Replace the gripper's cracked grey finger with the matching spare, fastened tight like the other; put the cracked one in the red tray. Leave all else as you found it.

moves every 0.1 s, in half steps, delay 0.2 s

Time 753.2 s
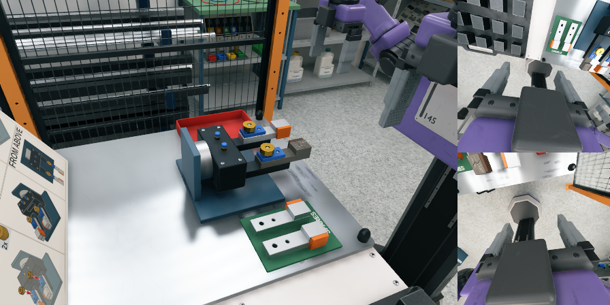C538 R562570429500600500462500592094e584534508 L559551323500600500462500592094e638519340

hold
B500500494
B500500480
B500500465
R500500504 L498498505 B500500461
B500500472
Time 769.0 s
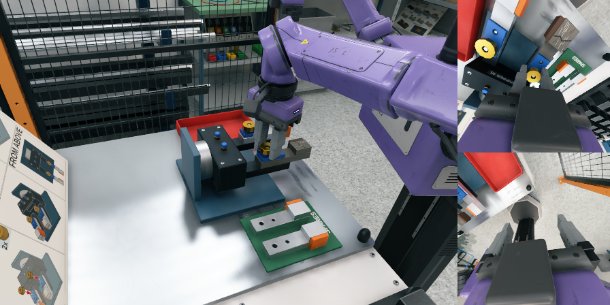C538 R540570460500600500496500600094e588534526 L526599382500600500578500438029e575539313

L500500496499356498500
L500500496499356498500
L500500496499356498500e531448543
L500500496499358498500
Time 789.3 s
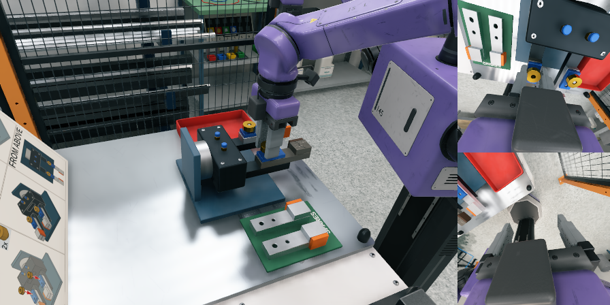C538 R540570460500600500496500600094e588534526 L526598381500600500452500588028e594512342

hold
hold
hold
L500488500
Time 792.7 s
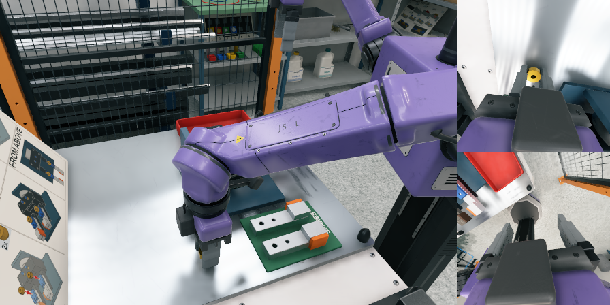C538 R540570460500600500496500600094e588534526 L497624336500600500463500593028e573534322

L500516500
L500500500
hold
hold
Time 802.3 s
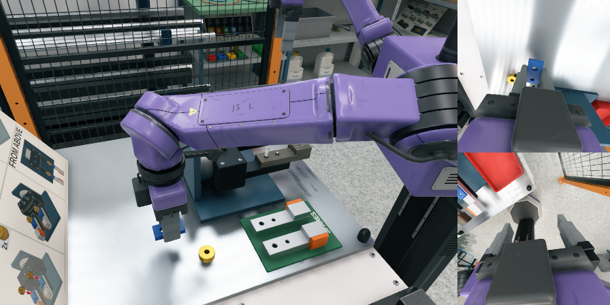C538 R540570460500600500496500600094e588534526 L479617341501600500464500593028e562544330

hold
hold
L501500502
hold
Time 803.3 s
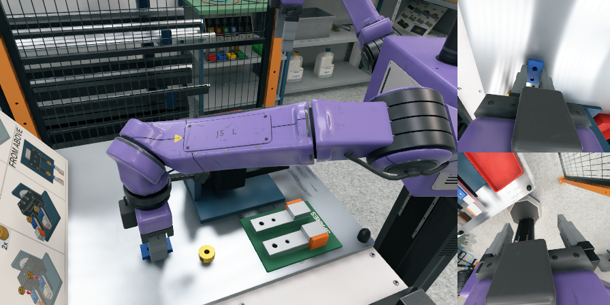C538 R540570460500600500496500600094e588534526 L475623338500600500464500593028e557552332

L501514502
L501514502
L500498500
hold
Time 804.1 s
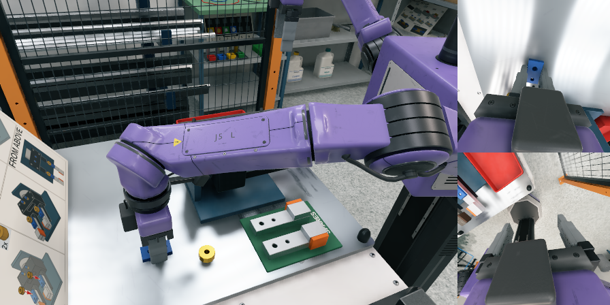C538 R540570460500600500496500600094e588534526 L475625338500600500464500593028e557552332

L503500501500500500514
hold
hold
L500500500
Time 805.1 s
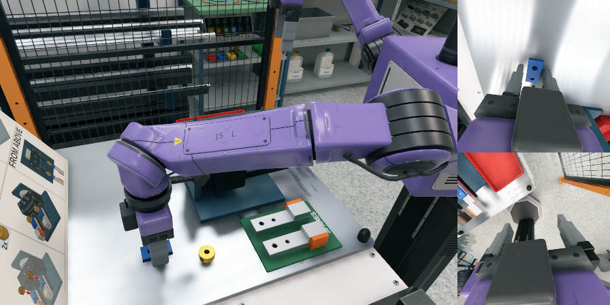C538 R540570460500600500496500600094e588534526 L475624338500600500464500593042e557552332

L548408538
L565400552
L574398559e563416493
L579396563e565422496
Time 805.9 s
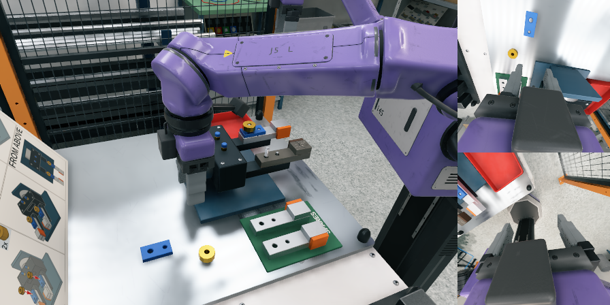C538 R540570460500600500496500600094e588534526 L491596351499600500464500593046e572530330

L594464576
L601496581
L606518585e555466506
L606530585e550472506
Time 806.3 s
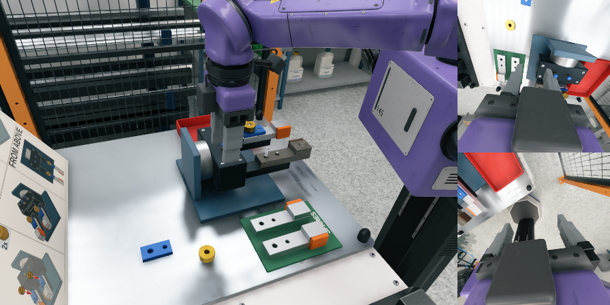C538 R540570460500600500496500600094e588534526 L504584361499600500464500593046e584520332

L602534583e543476510
L586530568e530486505
L564524551e513496495
L538514530e501504488
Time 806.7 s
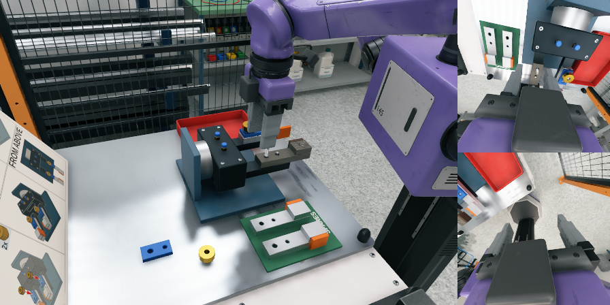C538 R540570460500600500496500600094e588534526 L523587377500600500464500593046e592515333

L518508513
hold
hold
L501500502
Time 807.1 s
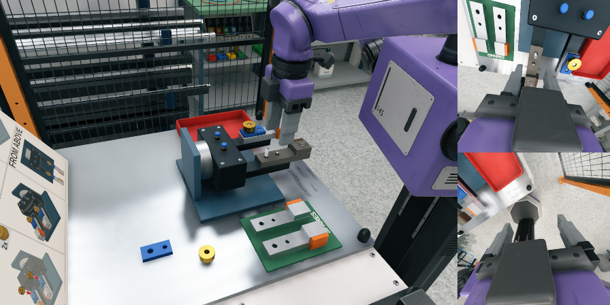C538 R540570460500600500496500600094e588534526 L531590383500600500464500593046e594514332

hold
hold
hold
L500510500500500500497
L500522500
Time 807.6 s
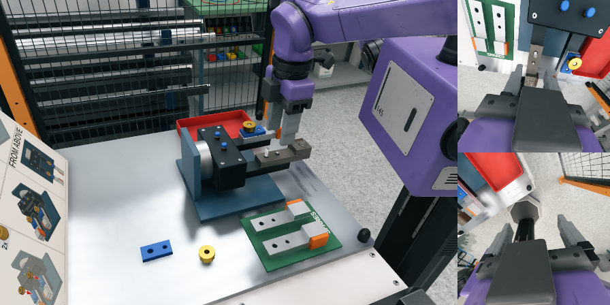C538 R540570460500600500496500600094e588534526 L531590384500600500464500593046e594514332

L500542500
L500558500
L500564500
L500558500e478510500
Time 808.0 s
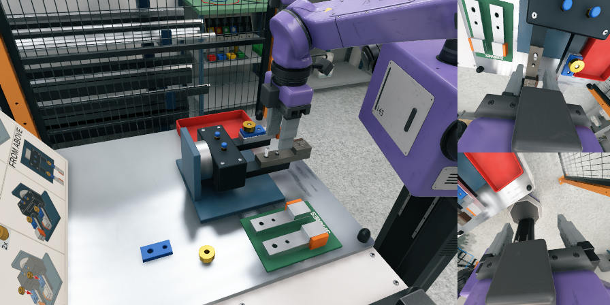C538 R540569460500600500496500600094e588534526 L531595384500600500464500593043e593515332

L502544499
L503530501
L502516499
hold
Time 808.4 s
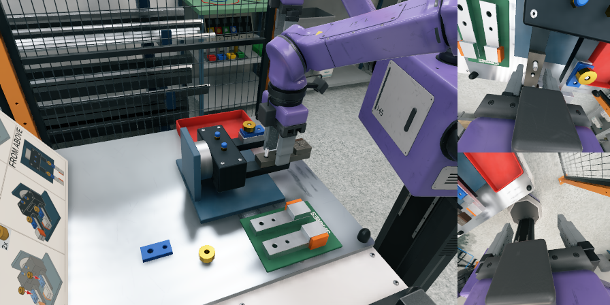C538 R540570460500600500496500600094e588534526 L531603384500600500464500593043e590516333

L500502500
hold
L500500500500500500476
hold
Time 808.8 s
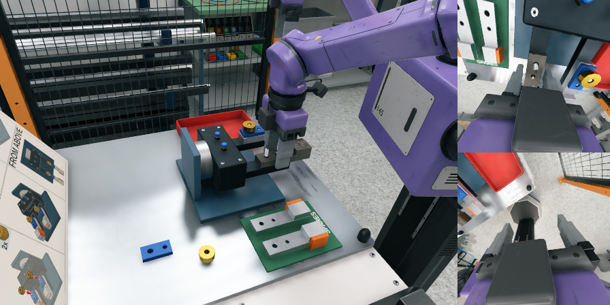C538 R540570460500600500496500600094e588534526 L531605384500600500464500593043e589517333

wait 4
L500490500
L500478500
L500456500
L498438501
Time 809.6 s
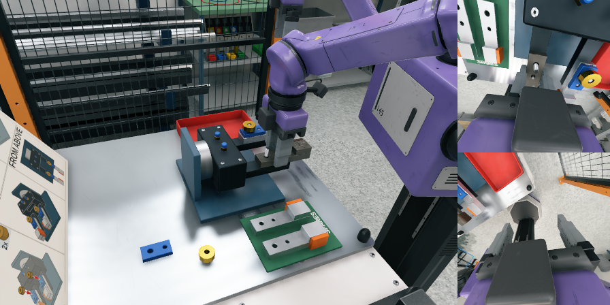C538 R540570460500600500496500600094e588534526 L531605384500600500464500593030e589517333

L490422503
L479416506e507494505
L448418513e485502519
L422424519e462510535
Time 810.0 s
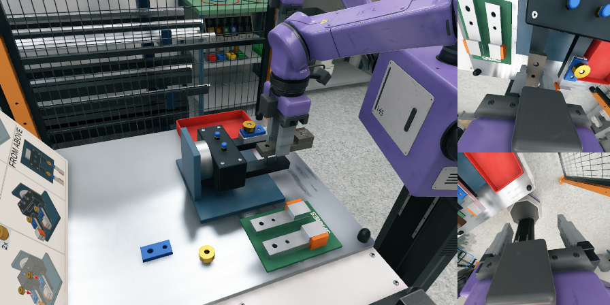C538 R540569460500600500496500600094e588534526 L531597384501600500464500593030e592515333

L402438532
L392450548
L395468571
L403482592
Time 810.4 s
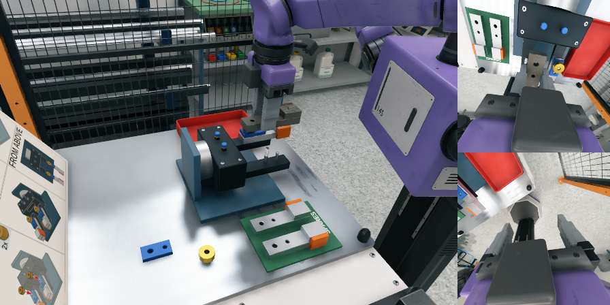C538 R540570460500600500496500600094e588534526 L520584386501600500464500593030e587516338

L414500604
L425516609
L446544601
L466572593
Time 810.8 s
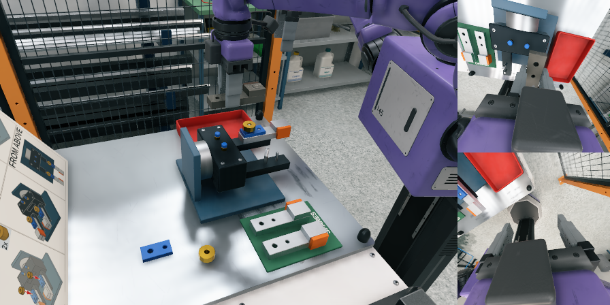C538 R540570460500600500496500600094e588534526 L504580399501600500464501593030e574523355

L486598583e468554552
L498614575
L502618571
L504614565
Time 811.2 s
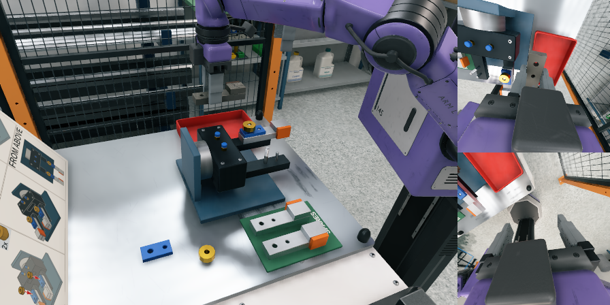C538 R540570460500600500496500600094e588534526 L496589415501600500464501593030e566534369

L505592554
L506564538
L503536519
hold
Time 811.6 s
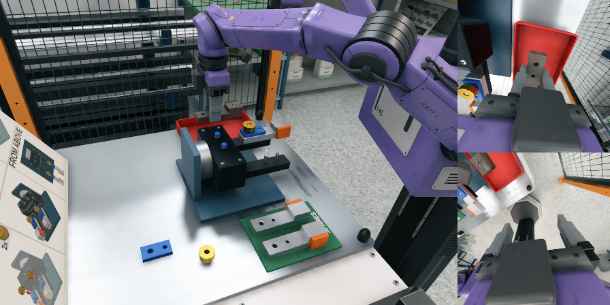C538 R540570460500600500496500600094e588534526 L496608427501600500464500593030e562543376

L503504501
hold
hold
hold
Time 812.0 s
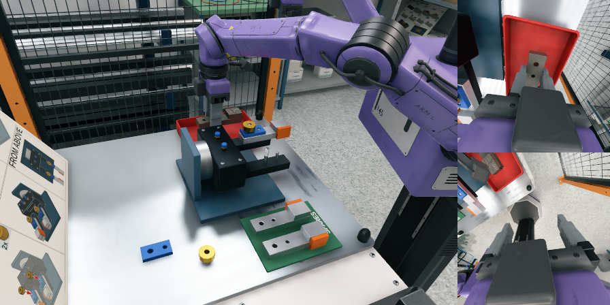C538 R540570460500600500496500600094e588534526 L497613429500600500464500593030e562545378

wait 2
L500502500
L500506500e492508493
L500510500e490510489
L500512500e489510488
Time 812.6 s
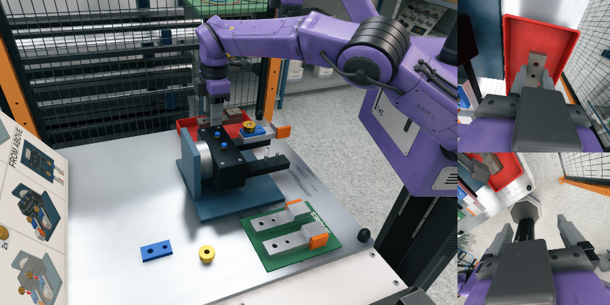C538 R540570460500600500496500600094e588534526 L497613429500600500464500593030e562544377

L502512499e494506492
L502512499
L502512499500502500500
L501512502
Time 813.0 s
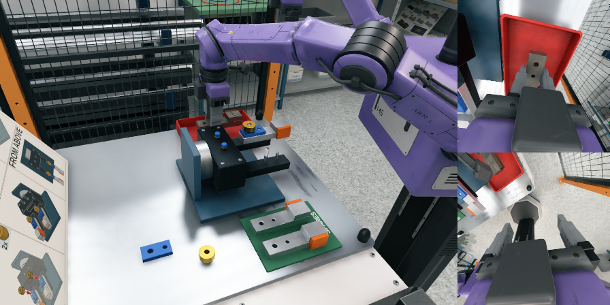C538 R540570460500600500496500600094e588534526 L497615429500600500464500593030e560546376

L501514502
L502514499
L502514499
L502512499
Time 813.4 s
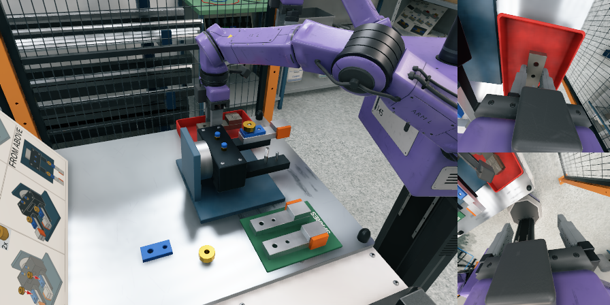C538 R540570460500600500496500600094e588534526 L497618429500600500464500593030e560547376

L500512500
L500512500
L500512500
L502512499
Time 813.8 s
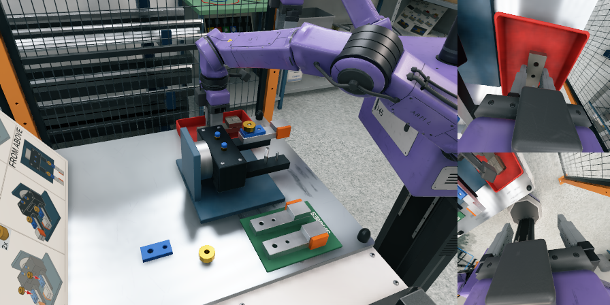C538 R540570460500600500496500600094e588534526 L497620429500600500464500593030e560547376

L502514499
L502514499
L500514500
L500498500
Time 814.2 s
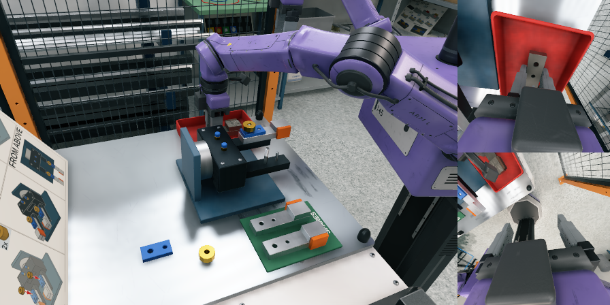C538 R540570460500600500496500600094e588534526 L497623429500600500464500593030e559548376

hold
hold
hold
hold
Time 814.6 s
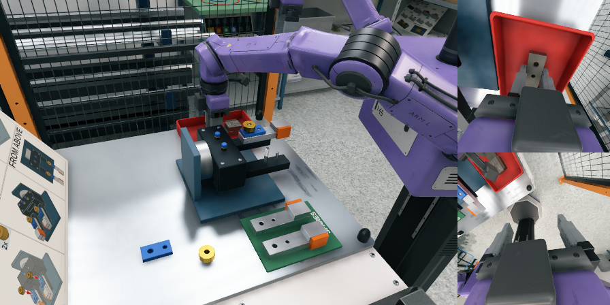C538 R540570460500600500496500600094e588534526 L497623429500600500465500593030e559549376

hold
L502498499500500500513
hold
hold
hold
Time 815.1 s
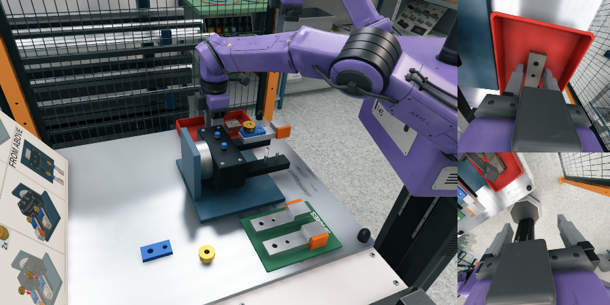C538 R540570460500600500496500600094e588534526 L497622429500600500464500593043e559548376

hold
L500492500
L500480500
L500456500
L501434497
L504410489
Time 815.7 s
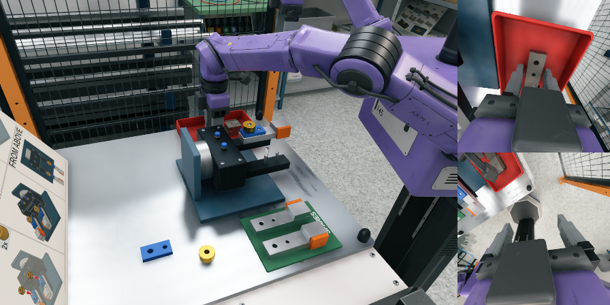C538 R540570460500600500496500600094e588534526 L497622429500600500464500593043e559548376

L508394480500500500503
L513382469
L519384454
L530408431e530434435
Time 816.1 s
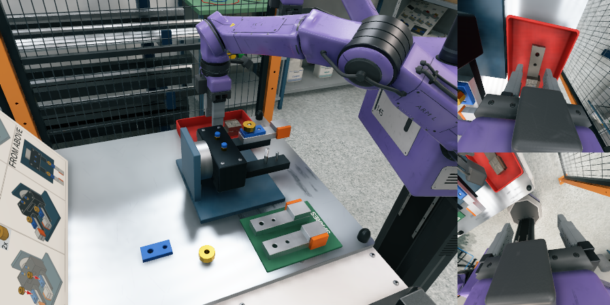C538 R540570460500600500496500600094e588534526 L497608428500600500464500593046e562542375

L538436407
L545466385
L551484371
L555496365e554448381
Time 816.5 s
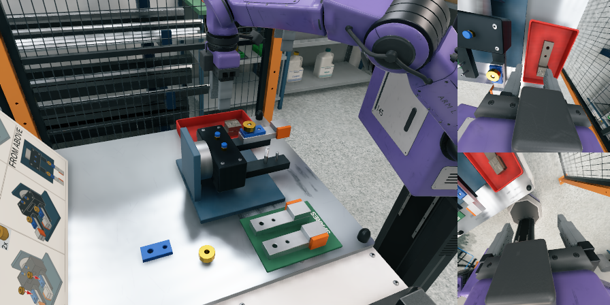C538 R540570460500600500496500600094e588534526 L501592418499600500465500593046e567531366

L558500363e559460381
L558502363e562472383
L558502361e567482388
L556502362e568490391
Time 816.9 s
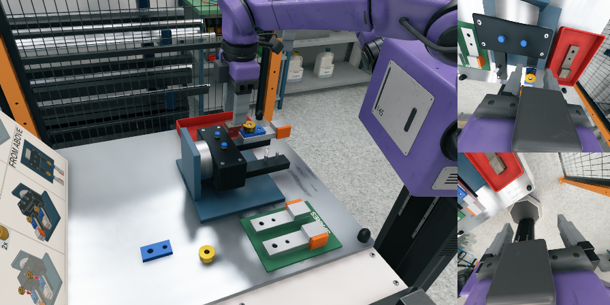C538 R540569460500600500496500600094e588534526 L510590397499600500464499593046e576522346

L555504365e568500396
L552520373e563510403
L546540387e553520415
L537568409e532526430
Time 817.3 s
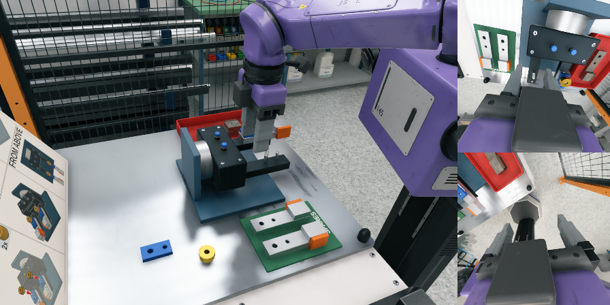C538 R540569460500600500496500600094e588534526 L519590374499600501465499593046e588519328

L527588433e513528446
L519584457e500524464
L512566474e495518478
L507538487
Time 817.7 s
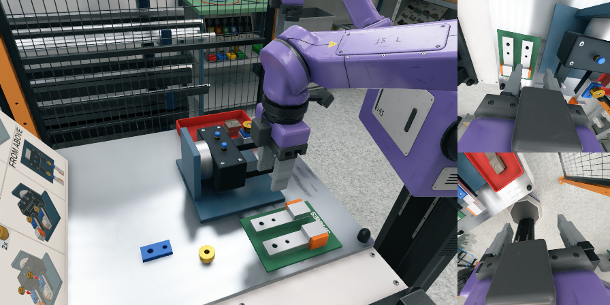C538 R540569460500600500496500600094e588534526 L526599358499600500465499593046e595523314

L504518494
hold
L502500499500498500500
L500500500
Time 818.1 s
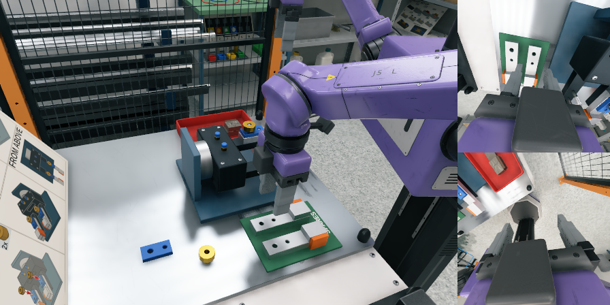C538 R540570460500600500496500600094e588534526 L527607354500600500465500593046e594525312

hold
hold
L502510499500500500497
L504522498
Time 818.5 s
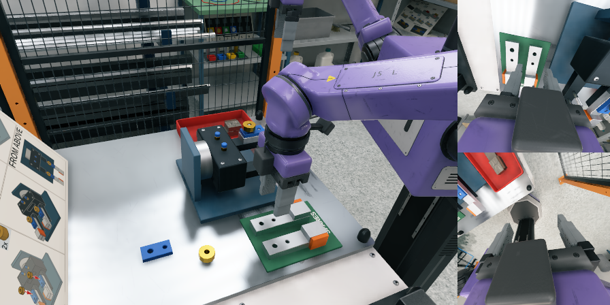C538 R540570460500600500496500600094e588534526 L527608354500600500464500593046e594525312

L506542499
L506556499500498500500
L506564499e478516496
L504560498e478518496
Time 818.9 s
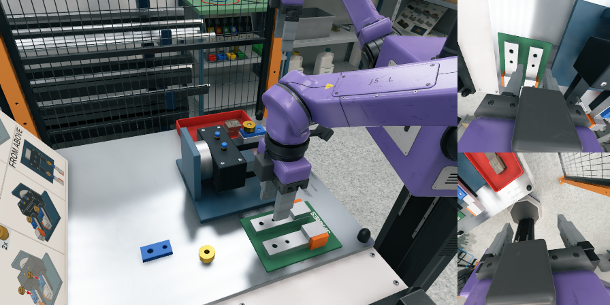C538 R540570460500600500496500600094e588534526 L528612354500600500464500593043e594526311

L502546499
L502532499
hold
hold
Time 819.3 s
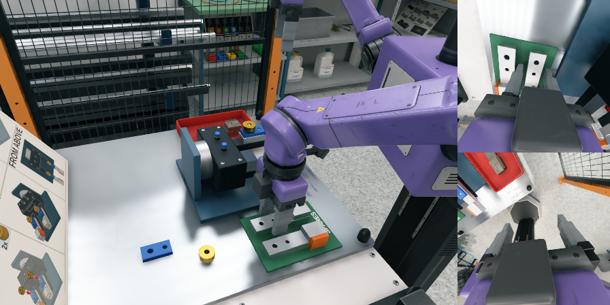C538 R540570460500600500496500600094e588534526 L528621354500600500463500593043e590528311

hold
hold
L500500500500500500476
hold
hold
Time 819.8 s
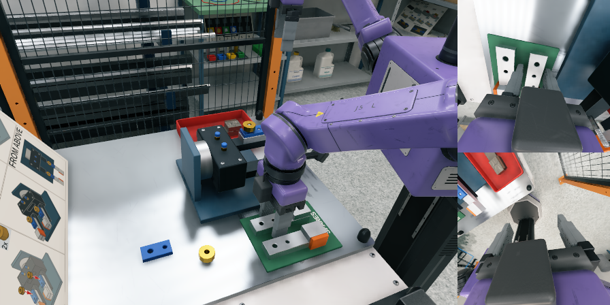C538 R540570460500600500496500600094e588534526 L529623354500600500463500593043e589529311

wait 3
L500492500
L498482501
L499460503
L502440508
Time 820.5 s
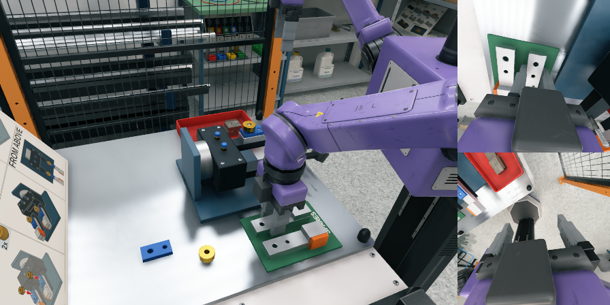C538 R540570460500600500496500600094e588534526 L529623354500600500463500593030e589529311

L503418519e524478508
L504404534e524474517
L505394549e522468529
L506390564e516464541
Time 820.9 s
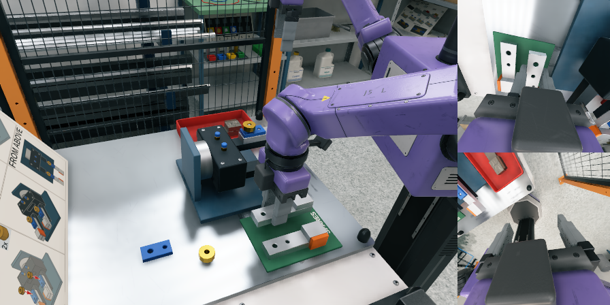C538 R540570460500600500496500600094e588534526 L529614355500600500463500593030e593526312

L507402577
L510422587500502500500
L509458594
L510488596
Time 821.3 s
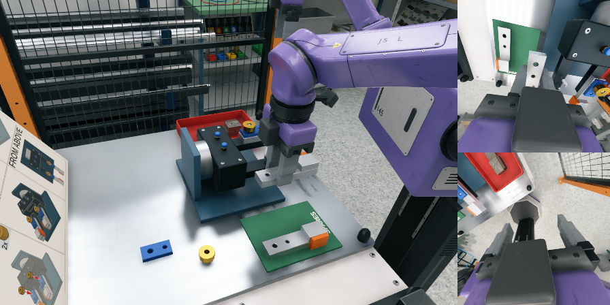C538 R540570460500600500496500600094e588534526 L529599362500600500463500593030e596520317

L508508581
L506512560e479498533
L504510534e485502514
L503504514502502499500e490504503
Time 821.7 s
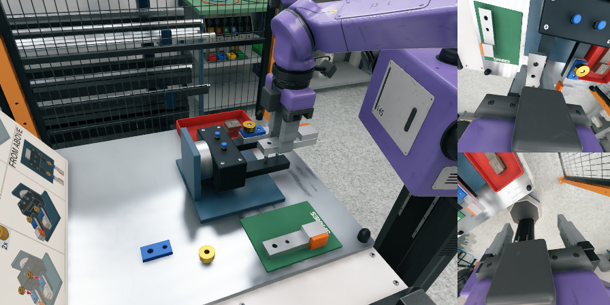C538 R540570460500600500496500600094e588534526 L531592379500600499464501593030e594516328

hold
hold
hold
hold
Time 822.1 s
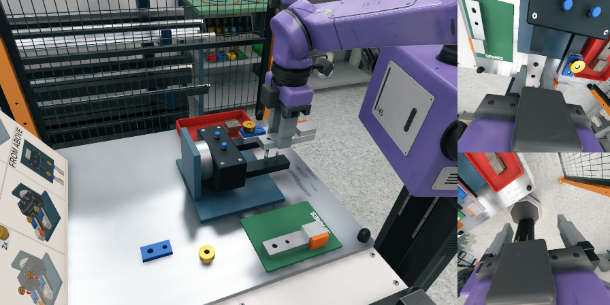C538 R540569460500600500496500600094e588534526 L531594384500600500464500593030e592516330

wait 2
L500500500
L500504500
L500508500
L500510500
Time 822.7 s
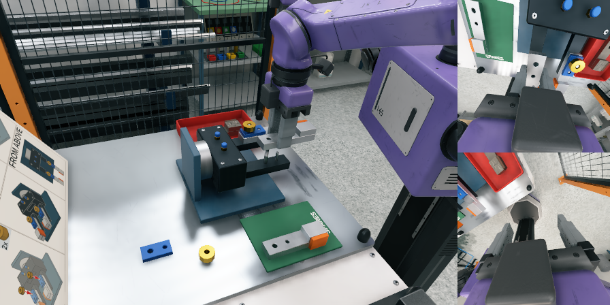C538 R540570460500600500496500600094e588534526 L531594384500600500464500593030e592516330

L500512500
L500512500
L502512499
L502512499
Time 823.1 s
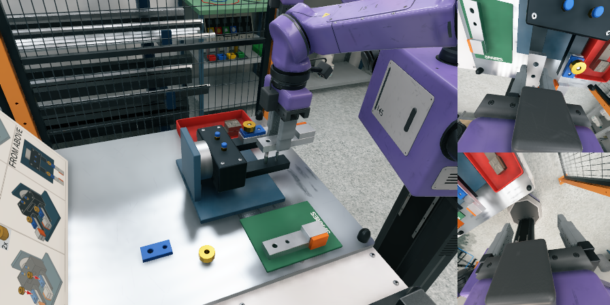C538 R540570460500600500496500600094e588534526 L531595384500600500464500593030e591517330

L502512499
L500512500
L500512500
L501512502
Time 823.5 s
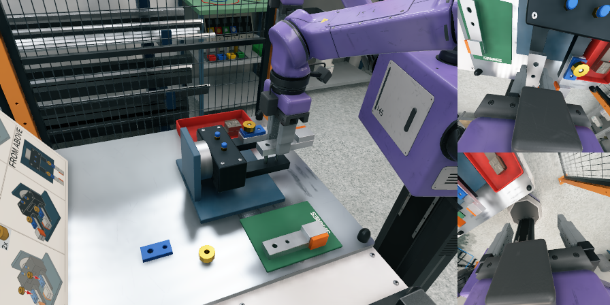C538 R540570460500600500496500600094e588534526 L531598384500600500464500593030e591517330

L501512502
L501512502
L500514500
L500514500
